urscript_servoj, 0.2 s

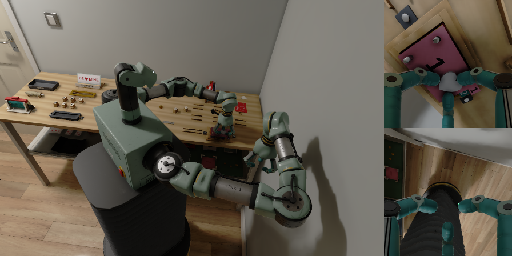R joints 112 66 -94 119 -117 123 -17, 394 -334 230, 0 1 -100, -87 -49 -1, 36, tips 0 -26 133, 23 13 133, -23 13 133. L joints 79 10 -88 69 -133 104 70, 574 24 24, 1 0 -100, 73 68 1, 30, tips 0 24 133, 20 -11 133, -20 -11 133. Torso joints 328. Base. Camera -212 -601 990, 47 55 -69, 78 -62 5
servoj([1.9503, 1.1501, -1.6436, 2.0814, -2.0445, 2.1384, -0.2995]) # right
rq_move(191) # right
set_thumb([0.000, -0.026, 0.133]) # right
set_index([0.023, 0.013, 0.133]) # right
set_middle([-0.023, 0.013, 0.133]) # right
servoj([1.3852, 0.1664, -1.5379, 1.1979, -2.3256, 1.8091, 1.2174]) # left
rq_move(201) # left
set_thumb([0.000, 0.024, 0.133]) # left
set_index([0.020, -0.011, 0.133]) # left
set_middle([-0.020, -0.011, 0.133]) # left
set_torso([0.328])
set_base([0.000, 0.000, 0.0000])

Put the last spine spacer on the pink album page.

rq_move(189) # right
servoj([1.3979, 0.1681, -1.5371, 1.2049, -2.3205, 1.8201, 1.2166]) # left
rq_move(191) # left
set_thumb([0.000, 0.026, 0.132]) # left
set_index([0.022, -0.013, 0.132]) # left
set_middle([-0.023, -0.013, 0.132]) # left
set_base([0.000, 0.000, 0.0001])
